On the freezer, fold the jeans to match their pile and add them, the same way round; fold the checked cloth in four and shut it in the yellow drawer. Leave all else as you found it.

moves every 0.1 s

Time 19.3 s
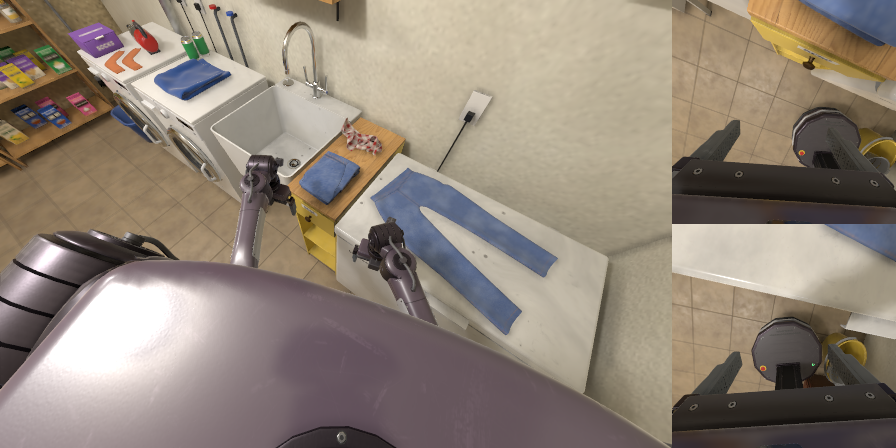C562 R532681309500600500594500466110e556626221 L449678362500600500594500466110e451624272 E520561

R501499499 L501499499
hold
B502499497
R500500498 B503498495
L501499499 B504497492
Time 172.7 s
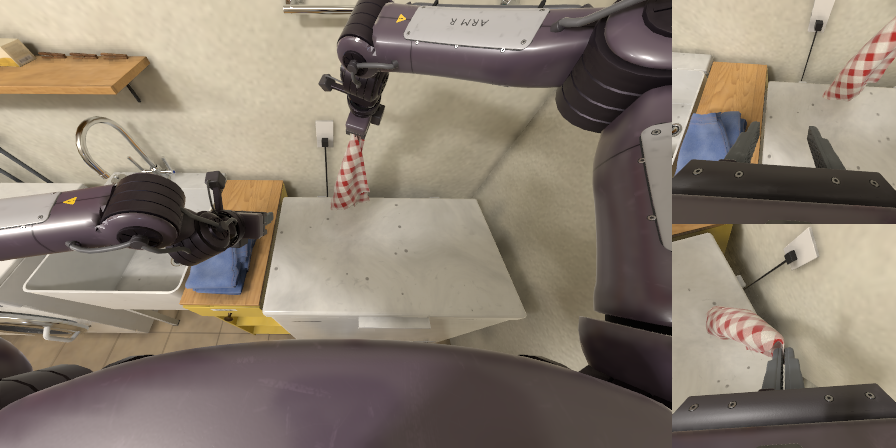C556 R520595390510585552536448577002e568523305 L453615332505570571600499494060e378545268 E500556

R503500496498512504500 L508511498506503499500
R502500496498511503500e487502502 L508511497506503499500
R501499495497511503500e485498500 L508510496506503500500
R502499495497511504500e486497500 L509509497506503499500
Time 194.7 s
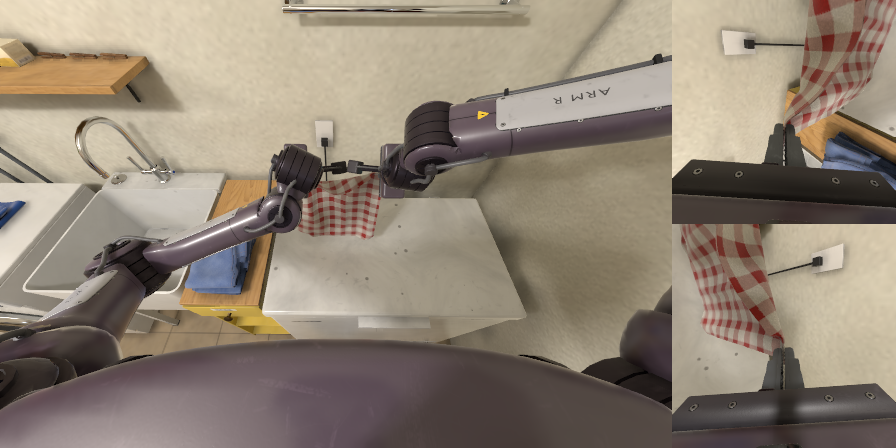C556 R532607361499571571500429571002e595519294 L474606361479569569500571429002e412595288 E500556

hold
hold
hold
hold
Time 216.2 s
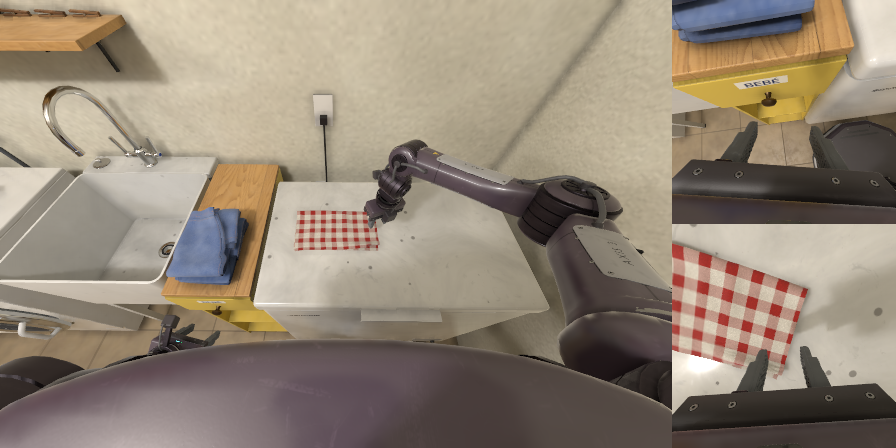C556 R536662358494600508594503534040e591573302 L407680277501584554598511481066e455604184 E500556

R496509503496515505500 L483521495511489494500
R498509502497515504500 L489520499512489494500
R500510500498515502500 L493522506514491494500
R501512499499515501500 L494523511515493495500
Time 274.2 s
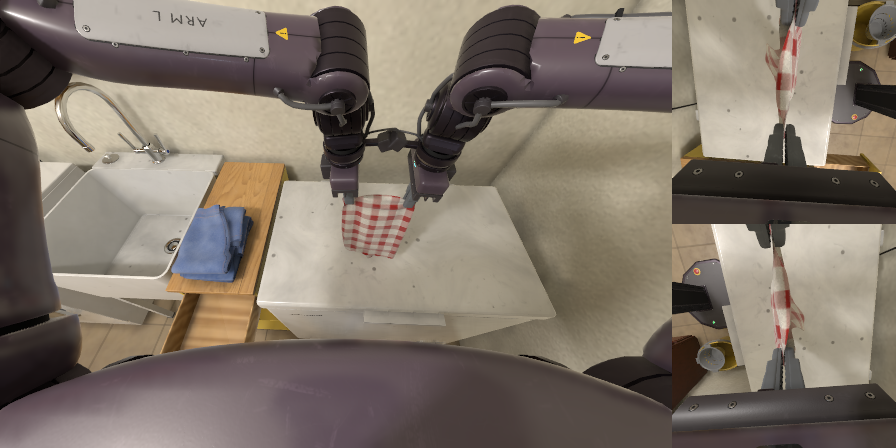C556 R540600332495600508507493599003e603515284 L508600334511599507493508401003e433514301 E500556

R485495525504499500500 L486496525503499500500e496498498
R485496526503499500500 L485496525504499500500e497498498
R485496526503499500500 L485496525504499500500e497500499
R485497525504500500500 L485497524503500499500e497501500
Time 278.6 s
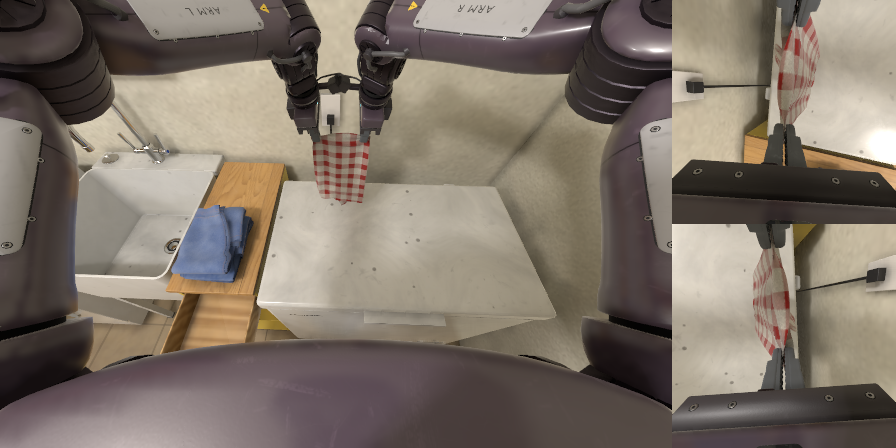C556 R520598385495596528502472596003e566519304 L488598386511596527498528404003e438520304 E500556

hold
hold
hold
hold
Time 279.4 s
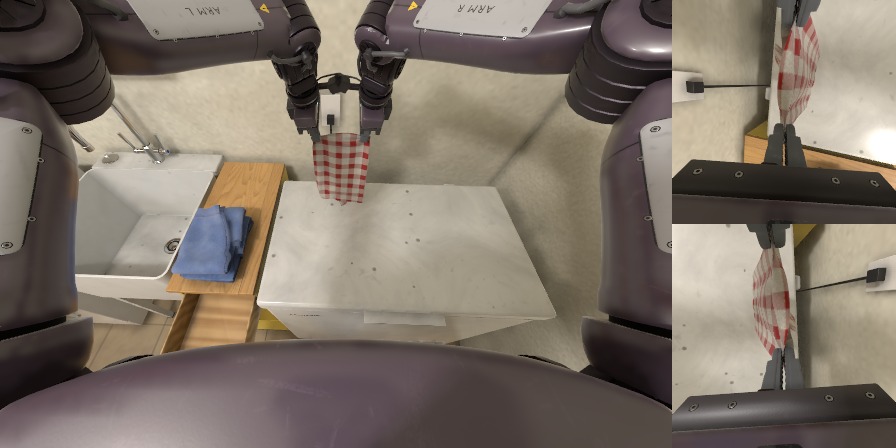C556 R520598385495596528502472596003e566519304 L488598386511596527498528404003e438520304 E500556

hold
hold
hold
R500500498 L500501498
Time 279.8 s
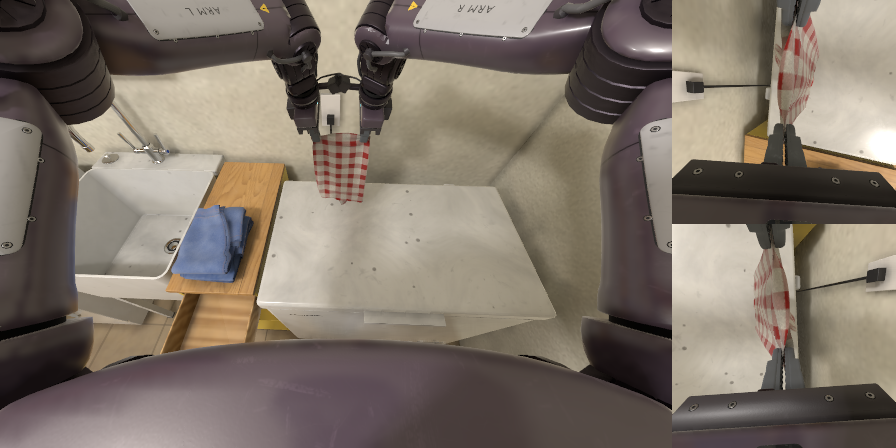C556 R520598385495596528502472596003e566519304 L488598386511596527498528404003e438520304 E500556

R500506498 L500506498
R500513497 L500513497
R500520496 L500520495
R500524493 L500524493
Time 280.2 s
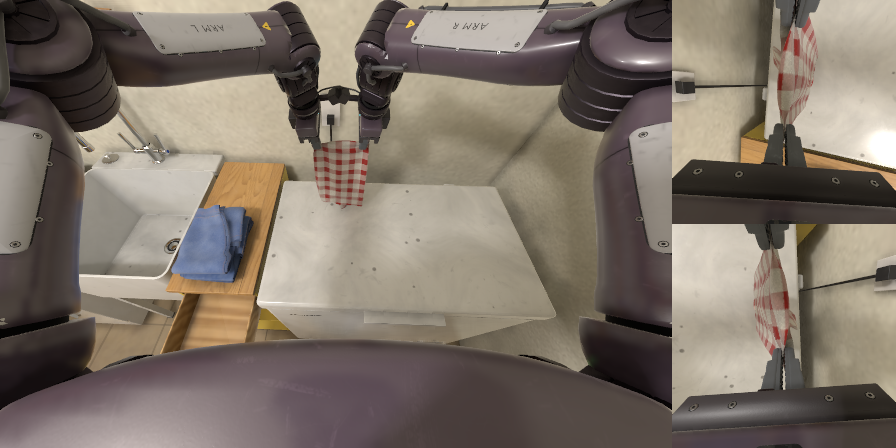C556 R520605384495596528502472596003e567522305 L488605385511596527498527404003e437522305 E500556

R500525488e503509503 L499525489
R500524485 L499523485
R500521482 L499522482
R500521481 L499521481e493507502
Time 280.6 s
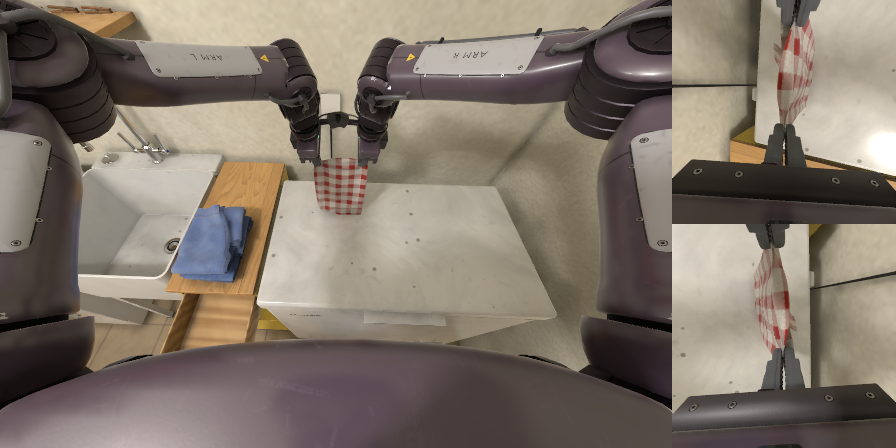C556 R520615378495596528502472596003e571525305 L488616379511596527498528404003e433526306 E500556

R500522481 L500521481501500500500e493507501
R500522482 L500522482e493508501
R500521481501500500500 L499522481501500500500
R499520481 L499520481
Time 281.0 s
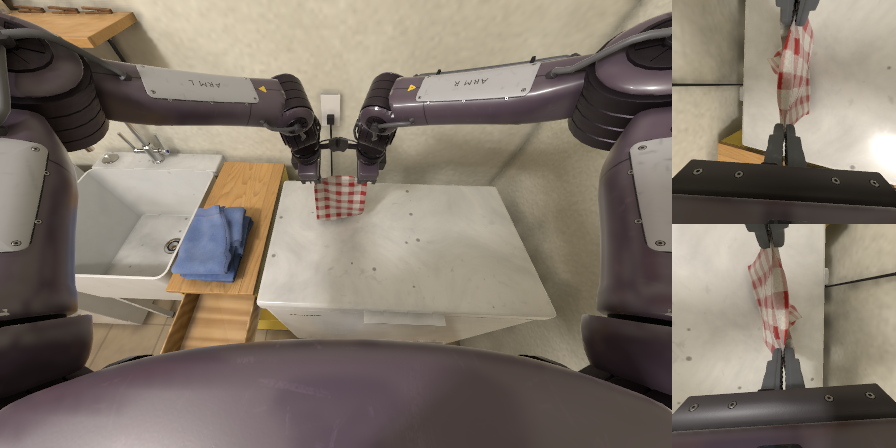C556 R520626370495596529502471596003e575528306 L488626371511595529498529404003e429529306 E500556

R499520480501500500500 L500520480501500500500
R500519480 L500520480
R500520479501500500500 L499519480501500500500
R500520480 L499519480501500500500
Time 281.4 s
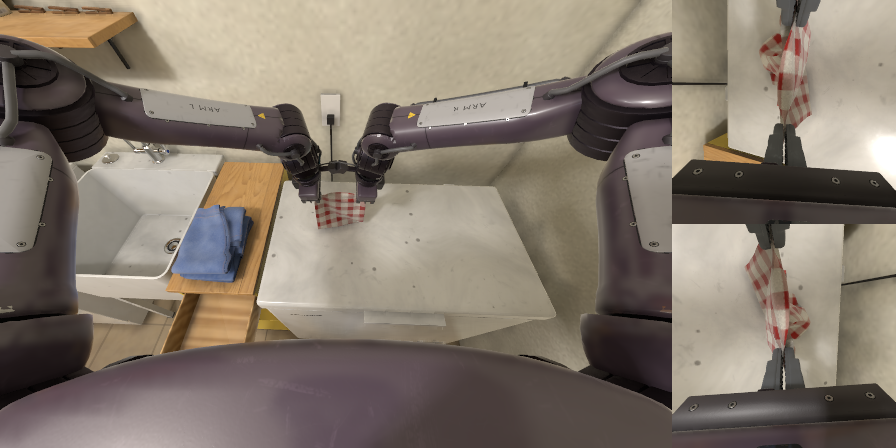C556 R520635362495595530502470595003e578532306 L488635363511595530498530405003e425532306 E500556

R500519480501500500500e500507502 L500519480502500500500
R500519480502500500500e500508502 L500519479
R499518479503500500500e505515502 L499519478502500500500
R500518478503500500500e508520502 L499518479503500499500e492518501
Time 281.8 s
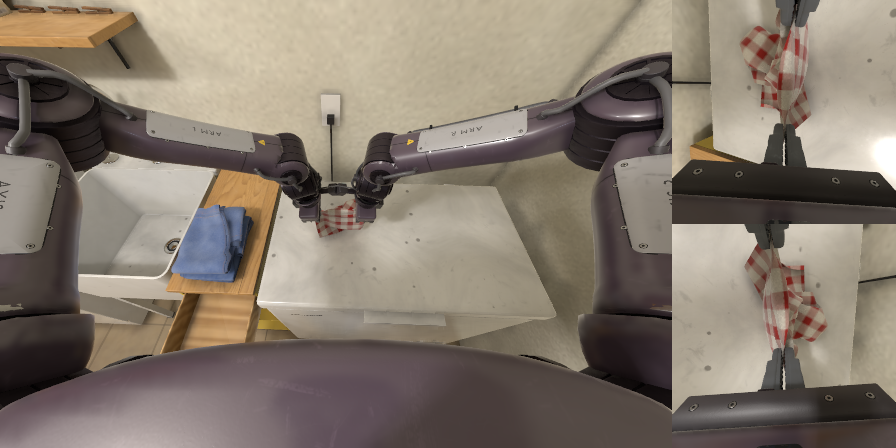C556 R519643354495594533502467594003e580536307 L488643354511594533498533406003e423536306 E500556

R500518479502500500500e505517502 L500518479503500499500e492519501
R500518479502500500500 L499518479502500500500
R499518478503500500500 L499517479503500500500
R500518478503500500500 L499517478503500500500
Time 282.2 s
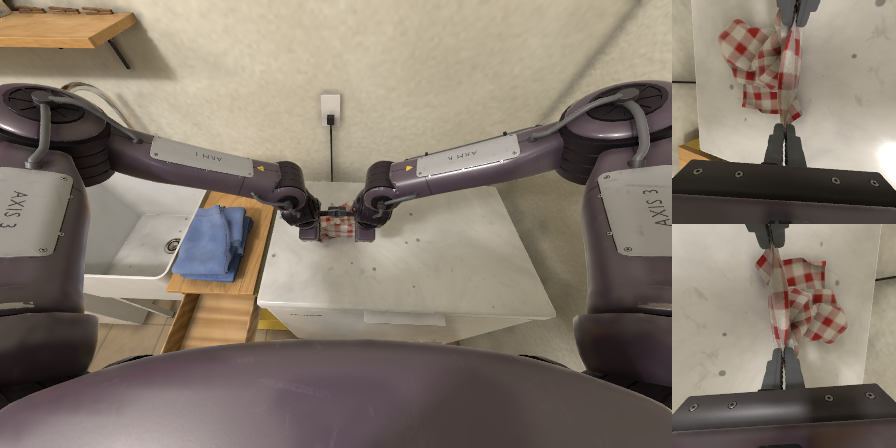C556 R519652345495593536502464593003e582542307 L487652345511592536499537407003e420543307 E500556

R500517478503500500500 L500517478503500500500
R500516478503500500500 L500517478503500500500
R500516478503500500500e499517502 L500517478503500500500e498517501
R499516478503500500500e502522500 L499516478503500500500e494521499
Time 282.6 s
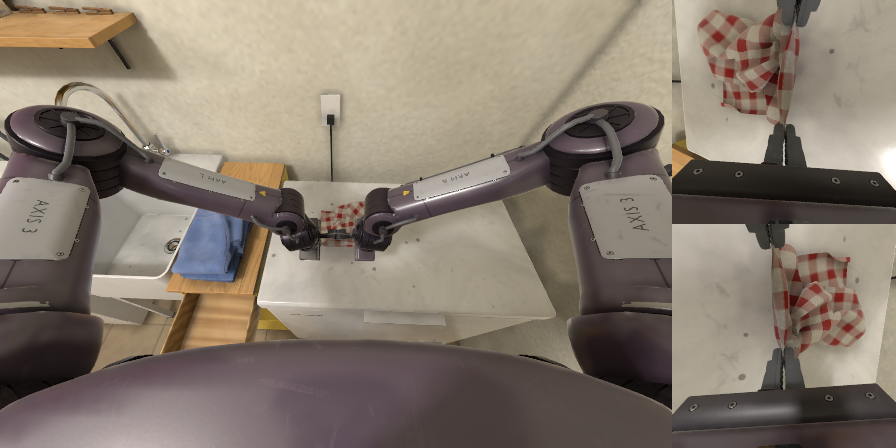C556 R519659335495591541502459591003e582548308 L487659336511591540499541409003e419549307 E500556

R499516478504500500500e501521500 L499516477504500500500e496521499
R500516478505500500500e497518501 L500516478505500500500e497522498
R500516477505500500500e499522499 L500516477505500500500e495525497
R499514478505500500500e502525497 L499514478505500500500e497522497
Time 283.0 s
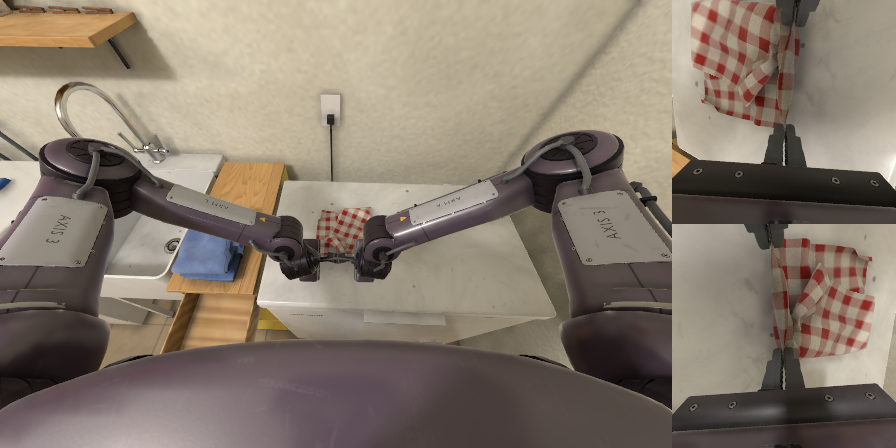C556 R519666326495588547502453588003e582557308 L487666326511588546499547412003e417559306 E500556

R500511482504500500500e501519498 L499510483504500500500e498516496
R500507487503500500500e498511499 L500506488503500500500e498512497
L500503493e499507498
R500500498
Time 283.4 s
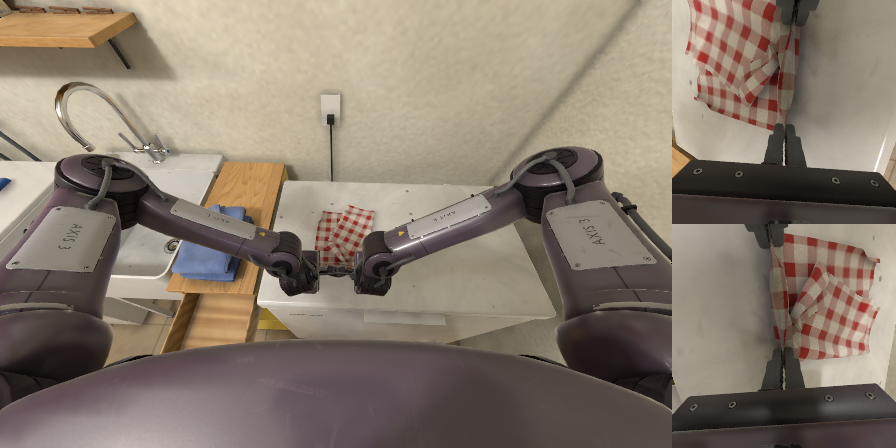C556 R519669322495587550502450587003e582563307 L487669322511586550499550413003e417564305 E500556

hold
hold
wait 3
L501499499
hold
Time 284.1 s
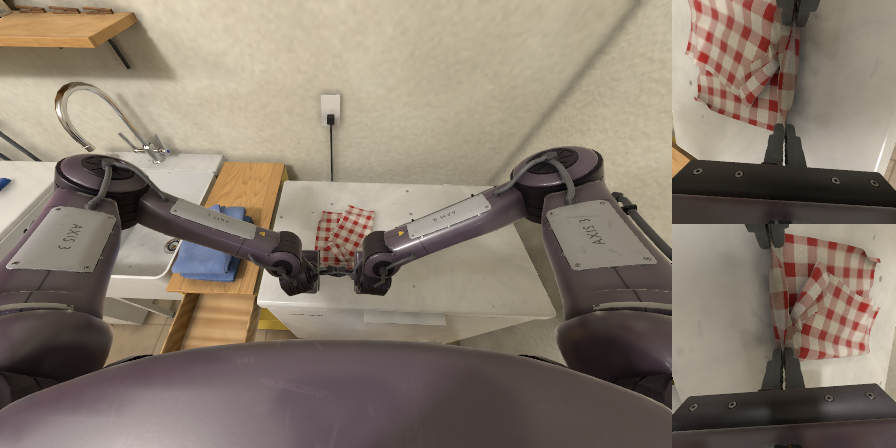C556 R519669322495587550502450587003e582563307 L487669322511586549499550413003e417564305 E500556

hold
hold
R500502496504500499500 L501502497505500500500
R500504493508500499500 L500504493508500500500
R500505492510500500500 L500504491509500500500
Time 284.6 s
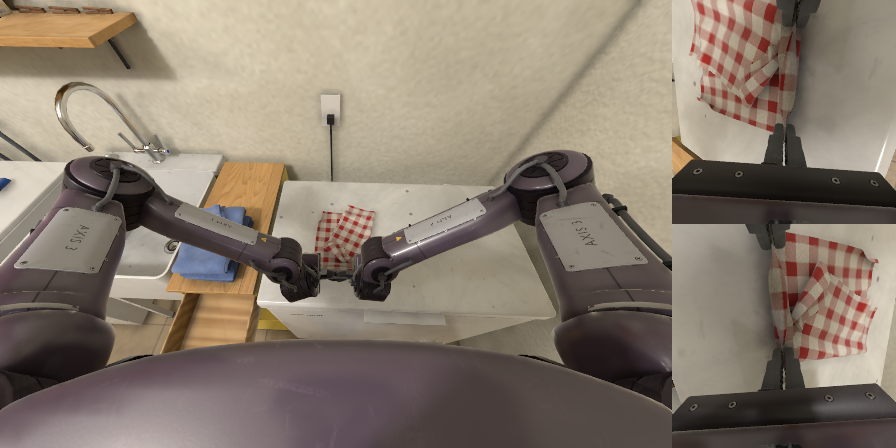C556 R519670321496584555501446584003e580565307 L487670321511583554499555416003e418566305 E500556

R500503492510500500500 L500503493510500500500
R500503492509500500500 L500503493510500500500
R500502494509500500500 L500502494509500500500
R500501496 L500501496
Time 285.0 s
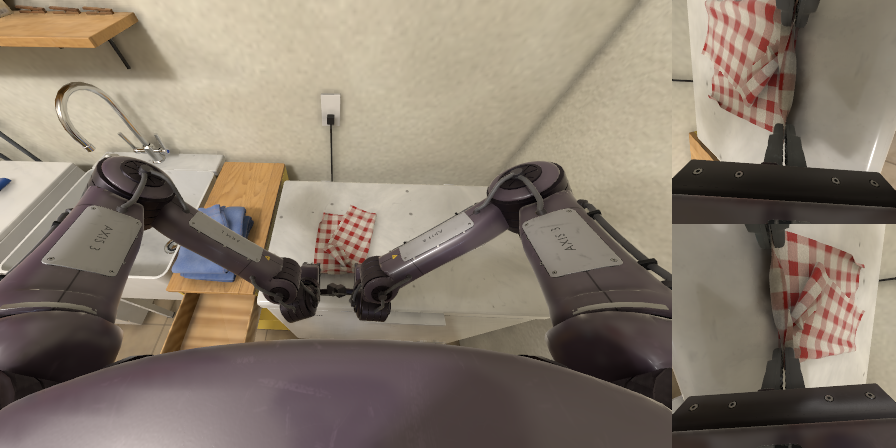C556 R519672318496575566501434575003e577570307 L487672319511575566499566425003e424567307 E500556

R499500498502500500500
R500500499500500500504
hold
hold
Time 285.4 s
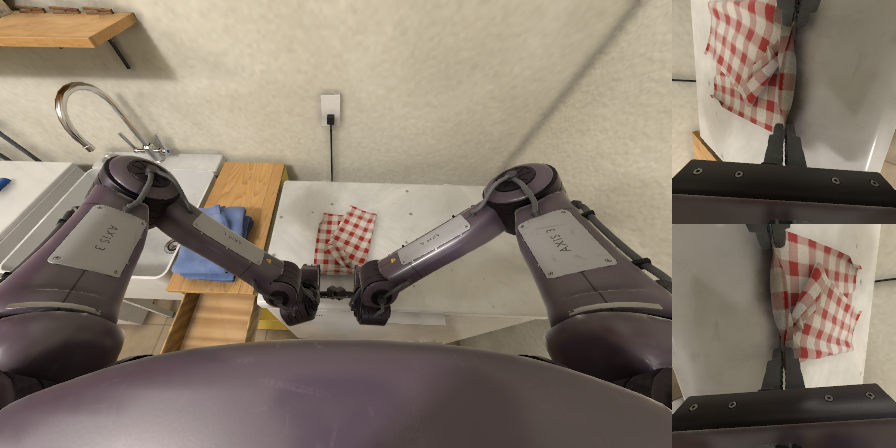C556 R519672318496574567501433574003e576571307 L487672318511574566499567426003e425567307 E500556

hold
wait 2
R500498500500500500539 L500498500501500500539
R500497501 L500497502
R500495504 L500495504
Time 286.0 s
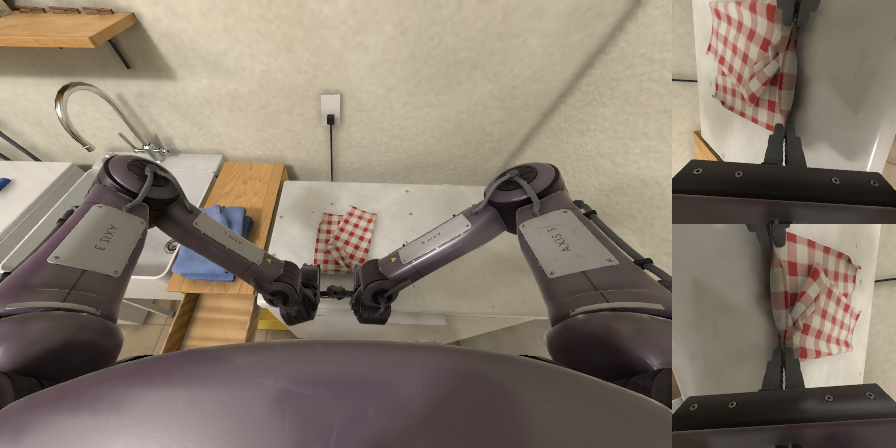C556 R519672318496575567501433575003e577570308 L487671319511574567499567426003e425567307 E500556

R500493506 L500494505
R500493505501500500500 L500494505
R499495502 L500495503
R499495497 L500494497
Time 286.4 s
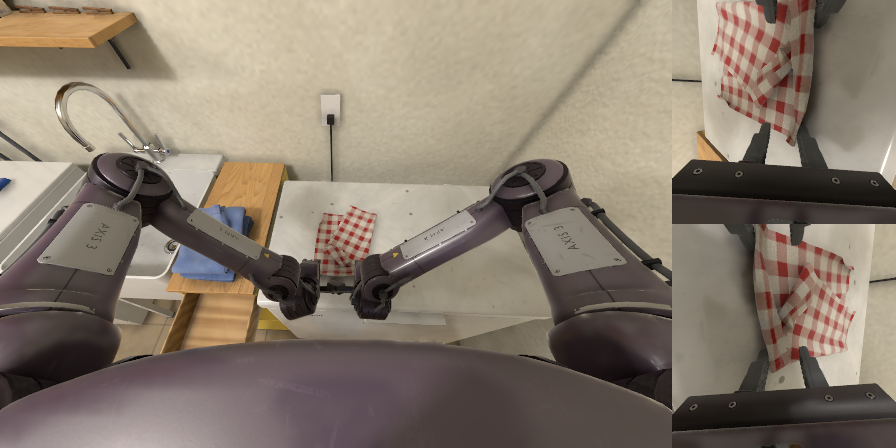C556 R519669320496574567501433574042e578569307 L487669321511574567499567426041e423566307 E500556

R500493491 L499493490
R501492484 L498492484
R500491480 L498491481
R500489479 L499489480
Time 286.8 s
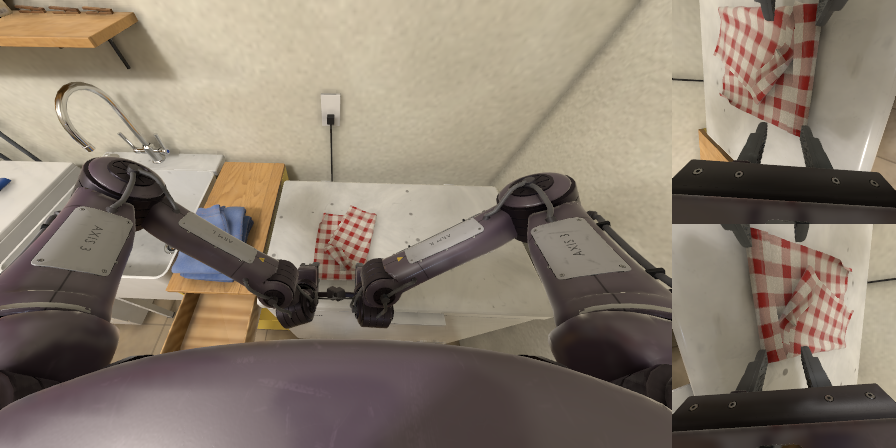C556 R519666315496574567501433574042e583574304 L487666315511574567499567426042e420567306 E500556

R500487480 L498487481500500500500
R500485484 L498486485
R501485489 L498486489
R501490494 L499491494
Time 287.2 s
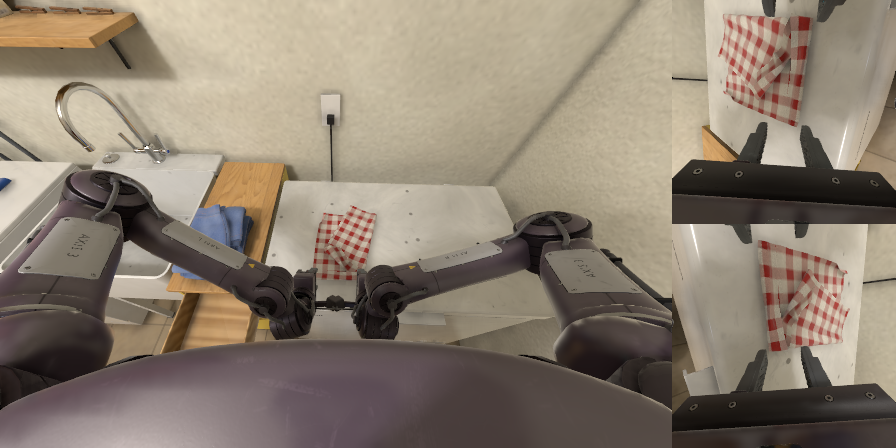C556 R520660308496574567501433574042e593586295 L486660309511574567499567426042e413570302 E500556

hold
L500499500
hold
R500500499499500500493 L501500499499500500493
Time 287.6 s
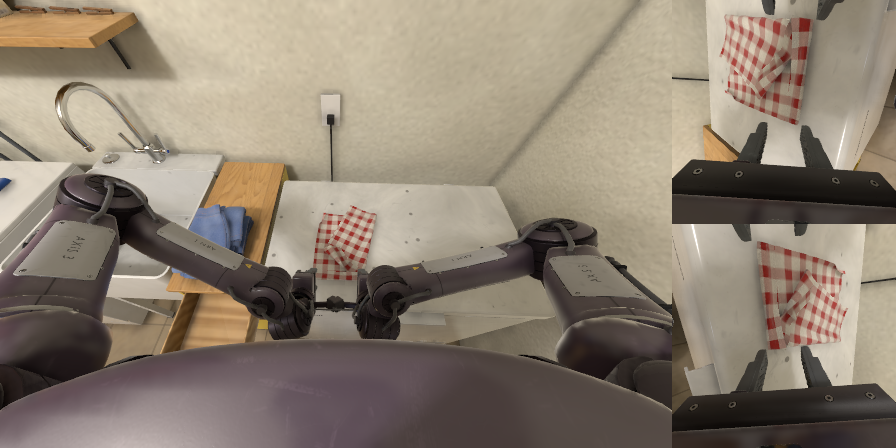C556 R520659308496574567501433574042e594586293 L486659309511574567499567426042e412570302 E500556

R501501501496500500500 L504502500496500500500
R502503504492500500500e501490505 L506503504493500500500
R503504508489500500500e502483508 L507505508489500501494e482533475
R503505510486500500500 L506507509486500502500e493537477
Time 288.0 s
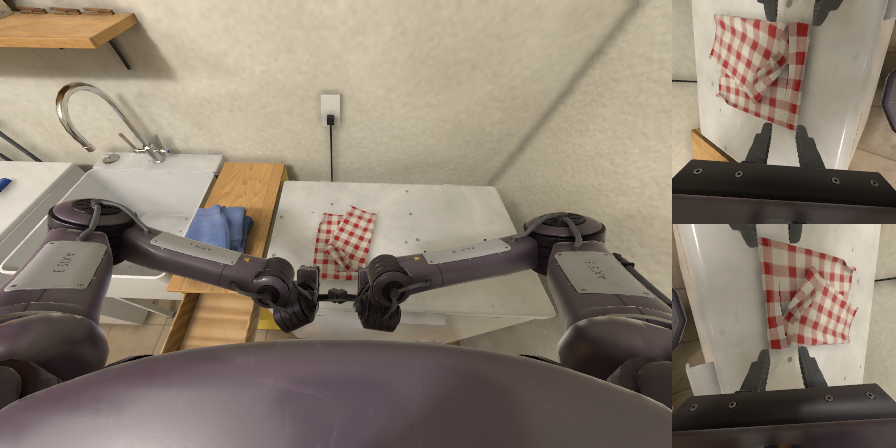C556 R520661310496581559501441581035e595583295 L488661311511581558498559419030e406580295 E500556

R504507509484500500495 L504508509484499502500e505527488
R504507508484500501500 L506507509484499501500
R503508508484500501500 L505508508484499501500
R501509508483500500500 L503509508484499502500
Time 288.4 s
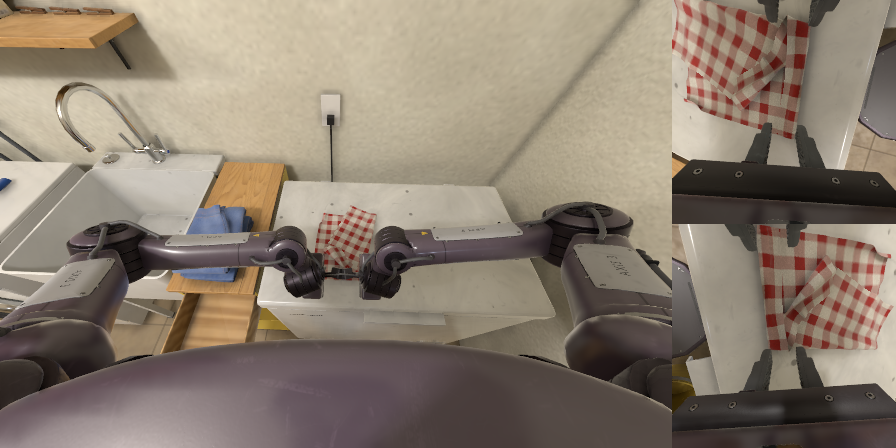C556 R522665315495593537501463593030e597578296 L490665315508593537498537407030e409588292 E500556

R500510508483500500500 L501510508484500501500
R500512508484500501500 L499512508484500500500
R499512505485500501500 L499512505484500500500
R499512501486500500500 L500512502486500500500e512498508
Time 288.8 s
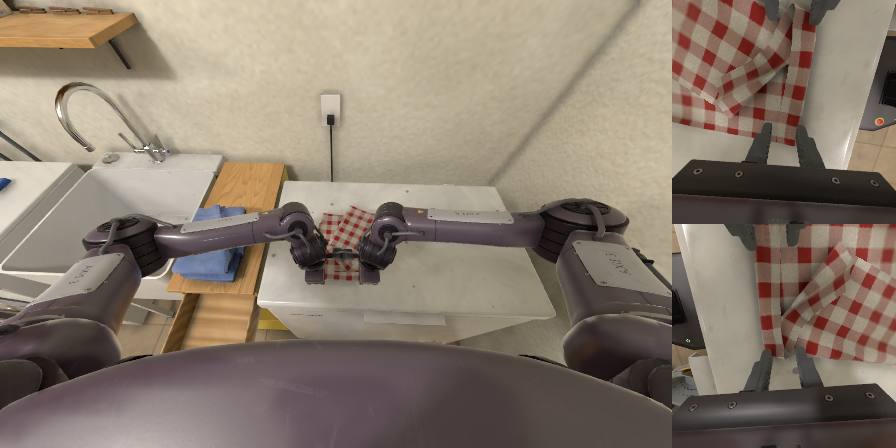C556 R522670318495599513502487599030e595578297 L490670318507599513498513401030e414588295 E500556

R500511498489500500500 L501511499490500500500e510495508
R500509498494500500500 L500509499494500500500e507496506
R500505498497500500500 L500504499e504497504
L499501498e502499502
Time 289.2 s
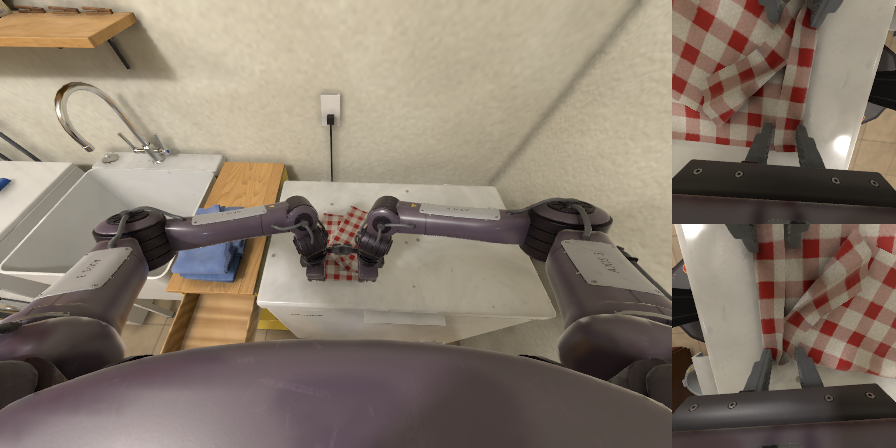C556 R522674318495600502502499600030e592579298 L490674318507600502498502400030e417586297 E500556

L500499499500500500500e501500500
hold
hold
hold
hold
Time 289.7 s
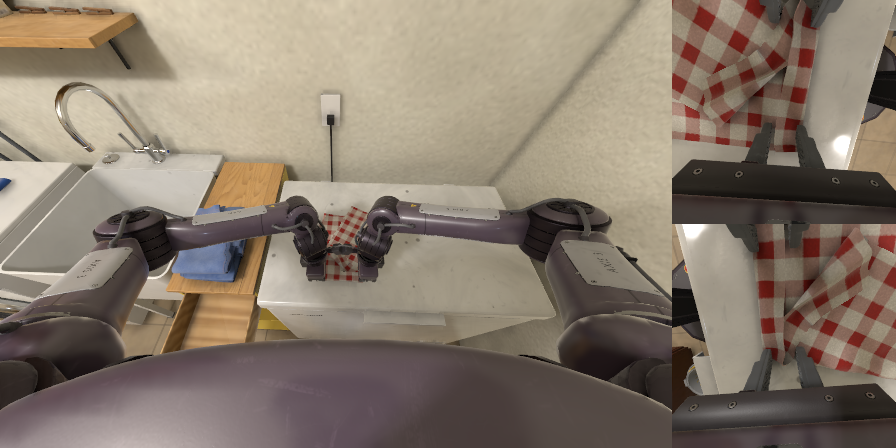C556 R522674318495600501502499600030e592579298 L490675318507600502498502400030e417586297 E500556

R500499496 L499499495
R500500492 L499500492
R500500488 L499500488
R499499486 L500499486
